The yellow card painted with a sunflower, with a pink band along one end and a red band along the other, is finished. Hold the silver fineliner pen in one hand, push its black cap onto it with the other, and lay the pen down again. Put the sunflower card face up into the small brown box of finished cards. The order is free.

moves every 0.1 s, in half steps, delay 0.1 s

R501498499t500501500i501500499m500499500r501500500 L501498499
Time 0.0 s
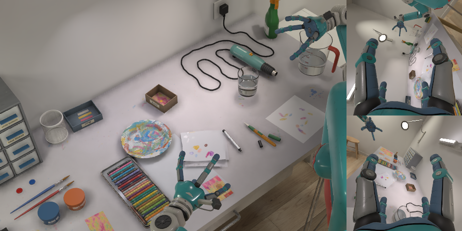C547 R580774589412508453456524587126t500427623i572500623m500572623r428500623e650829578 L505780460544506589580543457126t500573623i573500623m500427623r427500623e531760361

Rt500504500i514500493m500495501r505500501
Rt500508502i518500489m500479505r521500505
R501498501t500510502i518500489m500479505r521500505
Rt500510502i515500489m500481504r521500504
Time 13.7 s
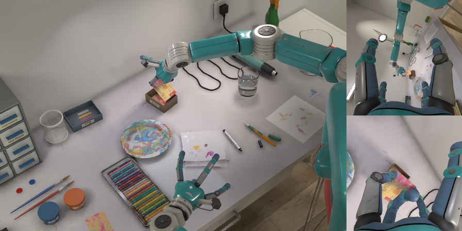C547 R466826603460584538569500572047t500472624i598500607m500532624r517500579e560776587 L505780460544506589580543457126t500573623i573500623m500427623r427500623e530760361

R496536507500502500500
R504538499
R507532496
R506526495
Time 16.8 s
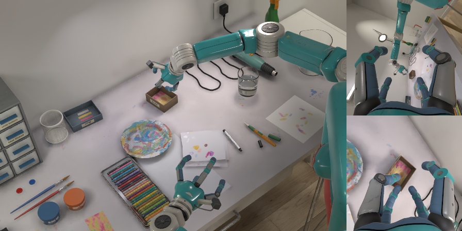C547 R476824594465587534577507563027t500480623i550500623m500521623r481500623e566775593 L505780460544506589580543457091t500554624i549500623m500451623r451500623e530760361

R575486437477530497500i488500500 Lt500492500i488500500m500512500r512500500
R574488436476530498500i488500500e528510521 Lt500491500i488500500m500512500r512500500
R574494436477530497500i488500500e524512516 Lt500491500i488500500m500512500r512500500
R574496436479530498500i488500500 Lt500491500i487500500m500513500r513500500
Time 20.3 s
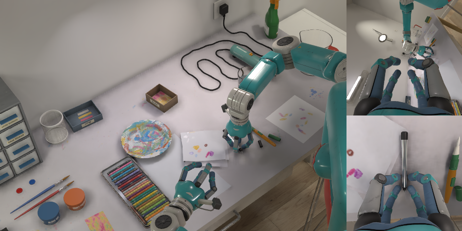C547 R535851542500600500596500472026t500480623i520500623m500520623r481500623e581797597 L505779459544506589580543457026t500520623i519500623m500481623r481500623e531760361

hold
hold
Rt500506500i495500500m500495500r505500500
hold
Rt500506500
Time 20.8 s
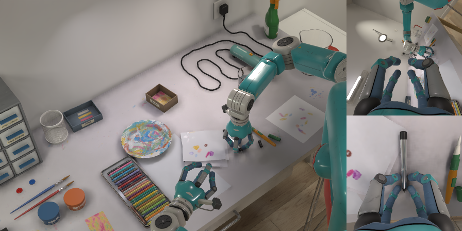C547 R535851542500600500596500471025t500481623i519500623m500519623r481500623e581797597 L505779459544506589580543457026t500520623i519500623m500481623r481500623e531760361

Rt500506500i495500500m500495500r505500500
Rt500501500i499500500m500497500r505500500
Rt500500499m500500499r505500500
Rt500507496i491500495m500491495r508500495
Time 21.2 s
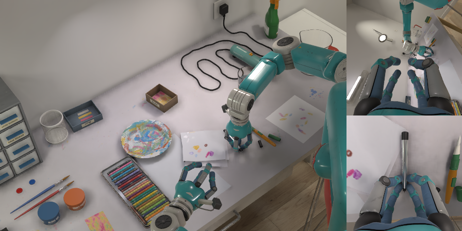C547 R535851542500600500596500471016t500486624i516500624m500515624r486500624e581797597 L505779459544506589580543457026t500520623i519500623m500481623r481500623e531760361

Rt500514493i482500491m500483491r515500491
Rt500518490i476500485m500477486r521500485
Rt500516491i478500487r520500487
hold
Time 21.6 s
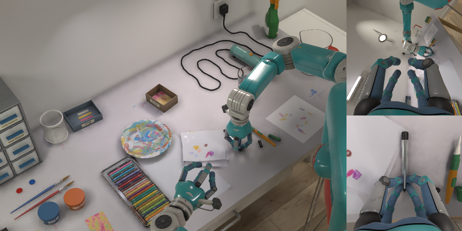C547 R535851542500600500596500471010t500489622i513500622m500513622r489500622e581797597 L505779459544506589580543457026t500520623i519500623m500481623r481500623e531760361

Rm500480488
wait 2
R500488500 L504502507505500517500
R500476500 L508510514512500539500
R501464501 L512518522521500563500
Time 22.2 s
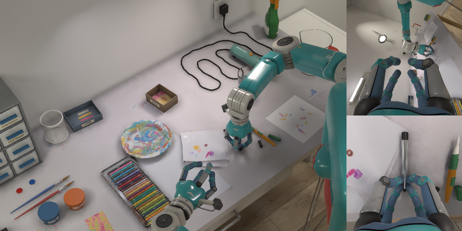C547 R535849542500600500596500471010t500489622i513500622m500513622r489500622e581796598 L506781461543508590573555460026t500520623i519500623m500481623r481500623e531761361

R503458500500502500500 L516524526527500581500
R497454497494508500500 L516528529530500590500
R492450494487518501500 L516530532530502596500
R486456491479534501500 L517530533528504600500
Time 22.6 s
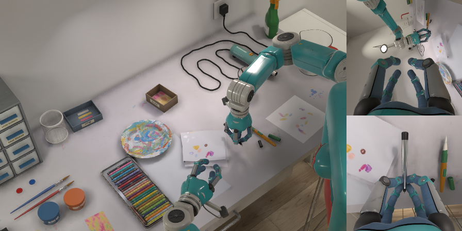C547 R534841541500600497594499467010t500489622i513500622m500513622r489500622e580793598 L508787467537514592530592474026t500520623i519500623m500481623r481500623e531766360

R481462488472546499500 L517530533525506600500
R476468484466552499500 L517530533523508600500
R476472484465552498500 L517530533521508601500
R478476485463552493500 L519530532518510601500
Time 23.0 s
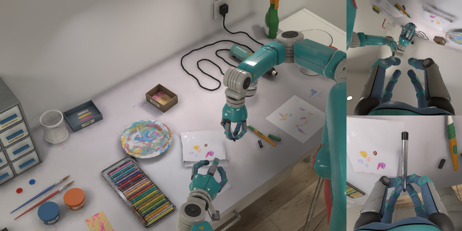C547 R529832537494596473574486434010t500489622i513500622m500513622r489500622e584793601 L512795475526522594448585494026t500520623i519500623m500481623r481500623e531776361

R475476485463552490500 L519532532516512601500
R475478485464548488500 L516530532513514601500
R476480484461548485500 L517530533510516601500
R476480484461546482500 L517532533507518601500
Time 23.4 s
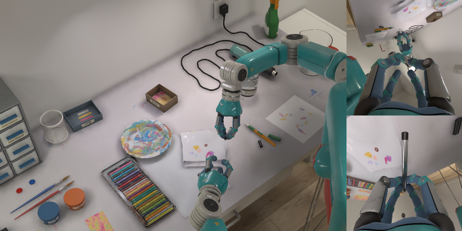C547 R523828534487586450542459419010t500489622i513500622m500513622r489500622e588797601 L515802482515528595403524508026t500520623i519500623m500481623r481500623e531781364

R476482484460544480500 L517532533504518601500
R475484482458542476500 L516530532503520599500
R478486485460538475500i479500487m501480488r518500489 L516528529500520593500
R485488490471526481500m501480488 L512520522498516571500
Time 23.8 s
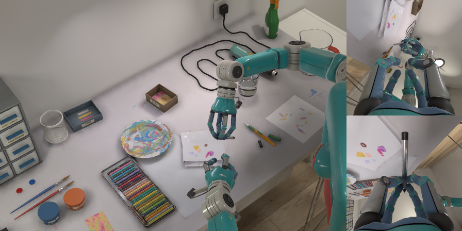C547 R518825530482572433512434426010t500489622i513500622m500513622r489500622e589802599 L518809488507533594411460521026t500520623i519500623m500481623r481500623e529781367

R492492494482516490500m501480488 L508512514497510544500
R495494494487510493500m501480488 L504508510498506530500
R495496494489508491500m501480488 L508506509498508527500e492478518
R493494496488508490500m502480488 L507506510498506527500e503534500
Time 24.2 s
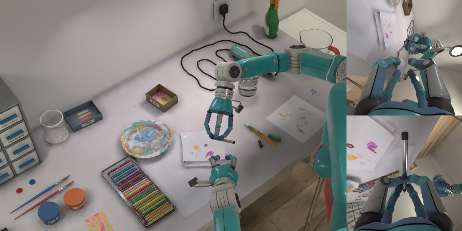C547 R515823528479563425495423436010t500489622i513500622m500513622r489500622e590806598 L520812492502536593433431528026t500520623i519500623m500481623r481500623e525770374

R495494494487510493500m502480488 L503508509499504528500
R495494494486512491500m502480488 L503510511499506528500
R489492491476516481500m502480488 L505518531498508535500
R482492487465522472500m502480488 L504526554497508541500
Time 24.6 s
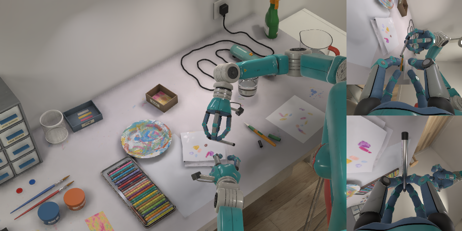C547 R514823527478557421485418445010t500489622i513500622m500513622r489500622e591807597 L521815495499537593449420532026t500520623i519500623m500481623r481500623e526778374

R479494487463522472500m502480488 L501528562499506528500
R485494490470520477500m502480488 L500524561500502511500
R490492493478514482500m502480488 L500518550
R495494494486508488500m502480488 L502512537e498510538
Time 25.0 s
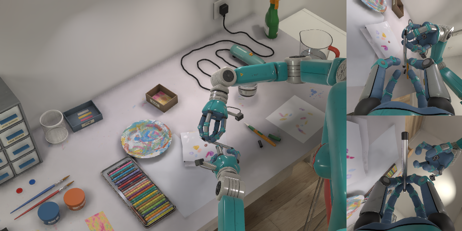C547 R510821524474541413461412471010t500489622i513500622m500513622r489500622e591813593 L520821508496538593464413534026t500520623i519500623m500481623r481500623e526790385

R497496497493504496500m502480488 L501506521e498500521
Rm502480488 Le500500506
R501498499500500500500m502480488
Rm502480488
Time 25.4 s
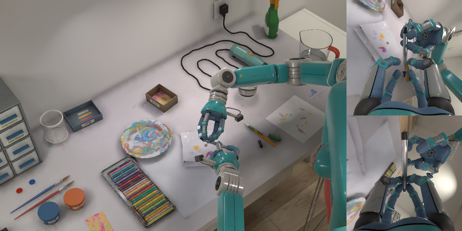C547 R509821524473537411458413476010t500489622i513500622m500513622r489500622e591814592 L520823512496538593464413534026t500520623i519500623m500481623r481500623e526791391

Rm502480488
Rm502480488 L500498508500502503500
Rm502480488 L500498517
Rt501514492m502480488 L499500520
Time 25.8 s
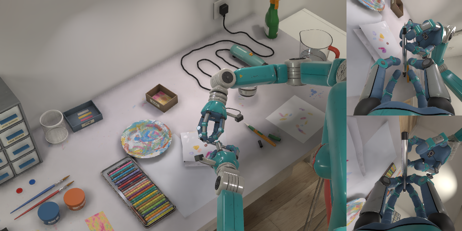C547 R509821523473537411457413476010t500489622i513500622m500513622r489500622e591814592 L520823513496538593465413534026t500520623i519500623m500481623r481500623e526791392

Rt501514492m502480488 L500504517501500501500
Rt501514492m502480488 L501504516
Rm502480488 L500504514
Rm502480488 L501500510
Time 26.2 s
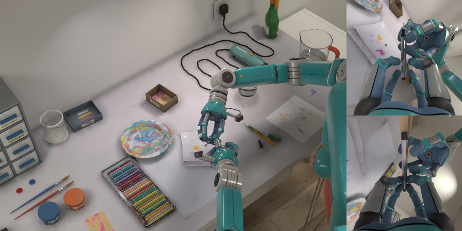C547 R509821523473537411457413476010t500489623i513500622m500513622r489500622e591814592 L520824517496537593465412533026t500520623i519500623m500481623r481500623e526792397

Rm502480488
Rm502480488
Rm503480488
Rt501514491m503480488 Lt500496500i496500500m500504500r504500500
Rt501514491m503480488 Lt500494500i495500500m500505500r505500500
Rt501514491m503480488 Lt500494500i495500500m500505500r505500500
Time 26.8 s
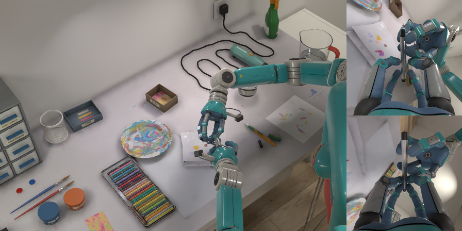C547 R509821523473537411457413476010t500489622i513500622m500513622r489500622e591814592 L520824518496537593465412533023t500518624i518500623m500482623r482500623e526792397

Rt501514492m503480488 Lt500494500i494500500m500506500r506500500
Rt501514492m503480488 Lt500494500i500500499m500501500r506500500
Rt501514492m503480488 Lt500496498i494500497m500506497r505500498
Rt501514492m503480488 Lt500488493i482500490m500518490r516500491
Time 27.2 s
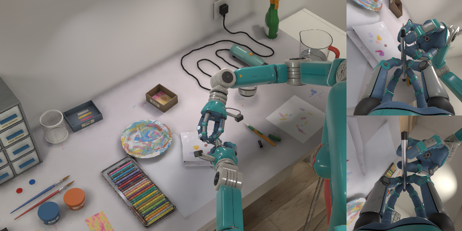C547 R509821524473538411457413476010t500489622i512500622m500513622r489500622e591814592 L520824517496537593465412533016t500513624i516500624m500484624r486500624e526792397

Rt501514492m503480488 Lt500481487i471500481m500529480r525500481
Rt501514492m503480488 Lt500479485i468500477m500532477r529500478
Rt501514492m503480488 Lt500484490i476500485m500524485r521500486
Rt501514492m503480488 Lt500486491i478500487m500522487r518500488
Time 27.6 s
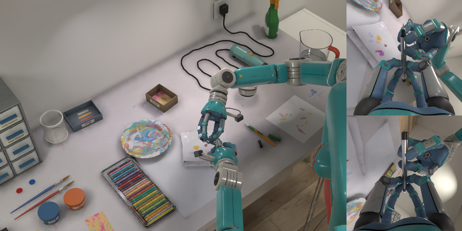C547 R509821523473538411457413476010t500489622i513500622m500513622r489500622e591814592 L520824518496537593465412533011t500511623i513500622m500487622r489500622e526792397

Rt501514492m503480488
Rt501514491m503480488
Rt501512494i483500490m502484491r515500492
Rt500505498i493500497m501493497r506500497
Rt500499500i501500500m500501500r499500500
Rt500498500i502500500m500502500r498500500
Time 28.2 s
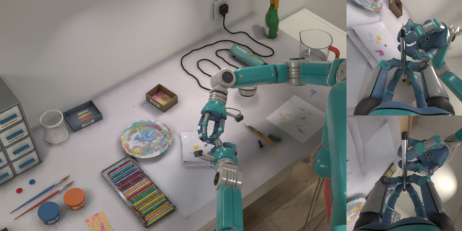C547 R509821523473538411457413476011t500489623i513500622m500513622r489500622e591814592 L520824518496537593465412533011t500511622i514500623m500487623r489500622e526792397

Rt500497499i503500499m500503499r497500499 Lt500484490i475500484m501525484r521500486
Rt500496499i503500499m500503499r496500499 Lt500485491i476500485m501524485r520500487
Rt500491500i508500500m500509500r491500500 Lt500486492i478500487m501522487r519500489
Ri509500501m500509501r491500502 Lm501522487
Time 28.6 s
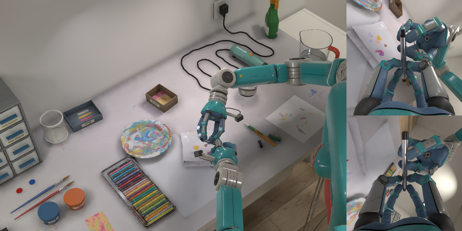C547 R509821524473538411457413476018t500484622i517500622m500516622r485500621e591814592 L520824518496537593465412533011t500511622i514500623m500487623r489500622e526792397

Ri506500501m500506501 Lm501522486
Ri502500501m500502501r497500501 Lm501522486
hold
Ri499500500
Rm500499500
Li478499487m501522486r519499488
Li478499487m501522486r519499488
R501496501 Li478499487m501522486r519499488
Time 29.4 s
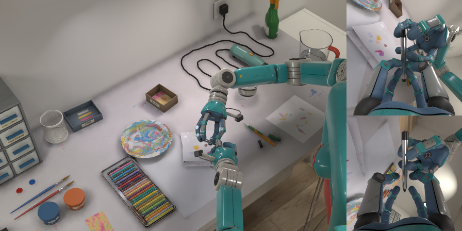C547 R509821523473537411457413476032t500477623i523500623m500523623r478500623e591814592 L520824518496537593465412533011t500511623i514500623m500487623r489500622e526792397

R507490516 Li478499487m501522486r519499488
R512484533 Li478499487m502522486r519499488
R517478547503498503500 Li478499487m502522486r519499488
R520474556505494509500 Li478499487m502522486r519499488
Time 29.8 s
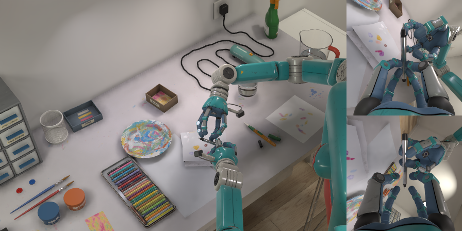C547 R510819528473538411458413476032t500477623i523500623m500523623r478500623e592813594 L520824518496537593465412533011t500511623i514500623m500487623r489500622e526792397

R523484547518480530500 Li478499487m502522486r519499489
R523494533532464555500 Li478499487m502522486r519499489
R524500519540456569500 Li478499487m502522486r519499489
R522506509545452573500 Li478499487m502522486r519499488
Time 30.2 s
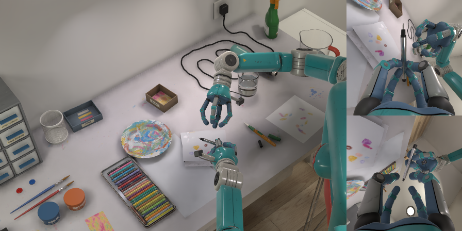C547 R515817538478546414490411455032t500477623i523500623m500523623r478500623e596809598 L520824518496537593465412533011t500511623i514500623m500487623r489500622e526792397

R521508508545448573500 Li478499487m502522486r519499488
R521506508542444573500e501498501 Li478499487m502522486r519499488
R522508506540442572500 Li478499487m502522486r519499489
R527510505540438569500 Li478499487m502522486r519499489
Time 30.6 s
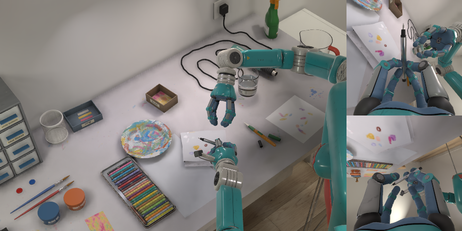C547 R520819540481561423555442440032t500477623i523500623m500523623r478500623e596807599 L520824518496537593465412533011t500511623i514500623m500487623r489500622e526792397

R527508508541434563500 Li478499487m502522486r519499489
R525506506541432561500 Li478499487m502522486r519499488
R527506505538428558500 Lt501486491i478499487m502522486r519499488
R530508505537424553500 Lt501486491i478499487m502522486r519499488
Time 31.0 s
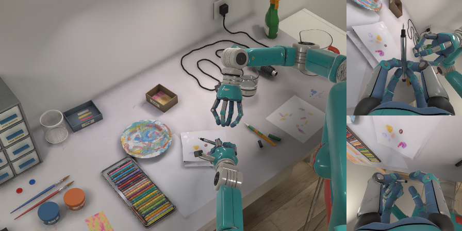C547 R525822541485575436595494470032t500477623i523500623m500523623r478500623e597804601 L520824518496537593465412533011t500511623i514500623m500487623r489500622e526792397

R529508508535422552500 Li478499487m502522486r519499489
R531508507534420550500 Lt501486492i478499487m502523486r519499489
R534508507534416545500e503490506 Lt501486492i478499487m502523486r519499489
R534508507533414541500 Lt501486492i478499487m503523486r519499488
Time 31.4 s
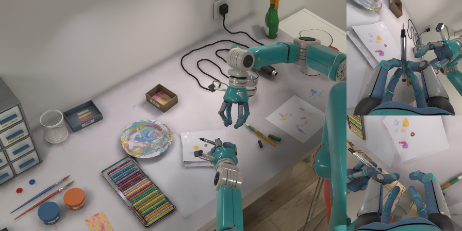C547 R532825543489586450590530533032t500477623i523500623m500523623r478500623e597801603 L520824518496537593465412533011t500511622i514500623m500487623r489500622e526792397

R534508507532412536500 Lt501486492i478499487m503522486r519499488
R535510505532410533500 Lt501486492i478499487m503522486r519499488
R537508504529408528500 Lt501486492i478499487m503523486r519499489
R538508505528408523500 Lt501486492i478499487m503523486r519499489
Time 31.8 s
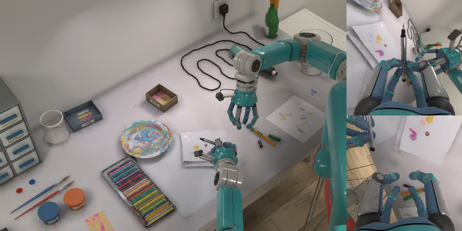C547 R540827545495595468530531590032t500477623i523500623m500523623r478500623e597797605 L520824518496537593465412533011t500511623i514500623m500487623r489500622e526792397

R538508505525406521500 Lt501486492i478499487m503523486r519499489
R538510505525404518500 Lt501486492i478499487m503523486r519499488
R541510505525404512500 Lt501486492i478499487m503522486r519499488
R540510504525406509500e492494500 Lt501486492i478499487m503523486r519499488
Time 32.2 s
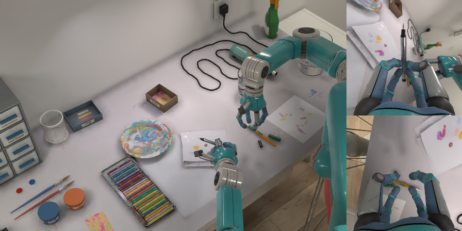C547 R549830547500599486458513590032t500477623i523500623m500523623r478500623e596793606 L520824518496537593465412533011t500511623i514500623m500487623r489500622e526792397

R537520504522414509500 Lt501486491i478499486m503523485r519499488
R532532502518426508500 Lt501486491i478499486m503523485r518499488
R521534502511454503500 Lt501486492i478499487m503523486r518499489
R508532500 Lt501486492i478499487m503523486r518499489
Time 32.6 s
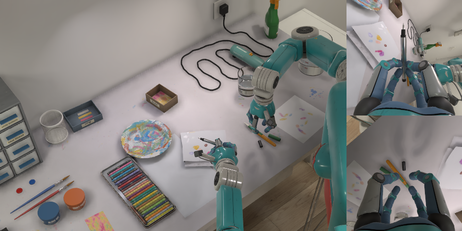C547 R555836548500600499419500559032t500477623i523500623m500523623r478500623e596793606 L520824518496537593465412533011t500511622i514500623m500487623r489500622e526792397

R501520499500498500500 Lt501486492i478499487m503523486r518498489
Lt501486492i478499487m503523486r518498489
Lt501486492i478499487m503523485r518498489
Lt501486492i478498487m503523485r518498489
R500498500t500503500i497500500m500497500r503500500 Lt501486492i478498487m503523485r518498489
R499508496t500503499i495500498m500495498r505500498 Lt501486492i478498487m503523485r518498489
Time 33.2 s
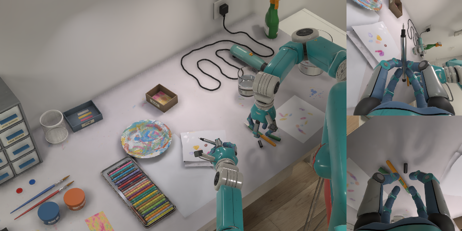C547 R555839548500600500417500556032t500477623i523500623m500523623r478500623e597795606 L520824518496537593465412533011t500511622i514500623m500487623r489500622e526792397

R500520492t500502500i498500500m500498500r502500500 Lt501486492i478498487m503523485r518498489
R500532486500502500500t500504499i494500498m500494498r506500498 Lt501486492i478498487m503523485r518498489
R500538483t500500501i500500501m500500501r499500501 Lt501486492i478498486m503523485r518498489
R500534489t500504499i494500498m500494498r506500498 Lt501486492i478498486m503523485r518498489
